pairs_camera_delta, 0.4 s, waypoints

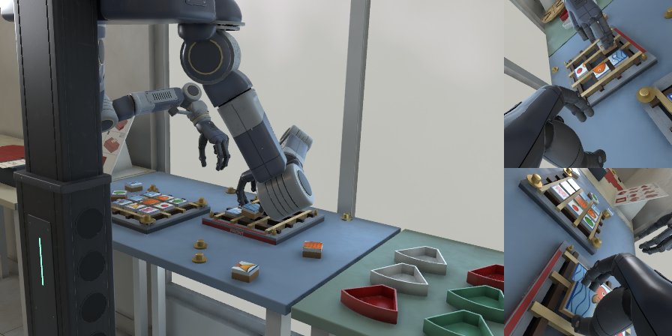R 3 101 1427, -4 92 39, -80 -26 55, 41, tips 15 19 125, 24 74 125, 7 74 125, -10 43 56, -22 41 51. L -126 -11 1642, -3 97 23, -80 -16 58, 49, tips 16 -14 124, 24 -79 125, 7 -79 126, -10 -40 66, -22 -39 60. Base. Camera 491, 2 -97 -23

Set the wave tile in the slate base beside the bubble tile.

R: position x=+0 y=+10 z=-2 rotation rx=-0.7 ry=+0.1 rz=-0.4 grip=-15 thumb thumb_x=+1 thumb_y=+9 thumb_z=-1 index index_x=-1 index_y=-4 index_z=-1 middle middle_x=+0 middle_y=-4 middle_z=-1 ring ring_x=+0 ring_y=-1 ring_z=+0 little little_x=+0 little_y=+0 little_z=+1 | L: position x=+0 y=+0 z=+0 grip=-1 thumb thumb_x=+0 thumb_y=+0 thumb_z=+0 index index_x=+0 index_y=+1 index_z=+0 middle middle_x=+0 middle_y=+0 middle_z=+0 ring ring_x=+0 ring_y=+0 ring_z=+0 little little_x=+0 little_y=+0 little_z=+0 | base forward=+0 left=+0 turn_left=+0.0
